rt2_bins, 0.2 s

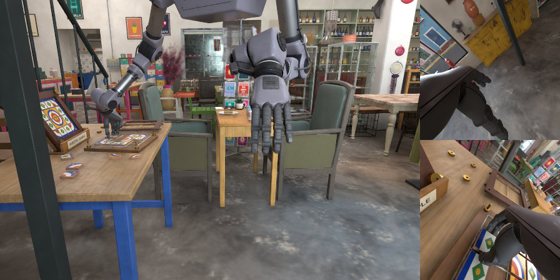R 60 -651 818, 8 5 -99, -85 -51 -10, 47, tips 14 15 124, 23 76 126, 5 77 126, -12 43 56, -28 40 51. L 280 320 1005, 0 0 -100, -86 -50 0, 96, tips 15 12 123, 26 -105 124, 5 -106 125, -16 -106 122, -40 -102 103. Base. Camera 783 589 1162, -75 -61 -27, -63 78 -1

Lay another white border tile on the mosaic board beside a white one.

0 132 131 132 128 128 128 112 128 124 128 128 132 128 128 131 128 128 128 129 128 128 129 128 128 128 128 128 128 0 128 128 128 128 128 128 128 128 128 128 128 128 128 128 128 128 128 128
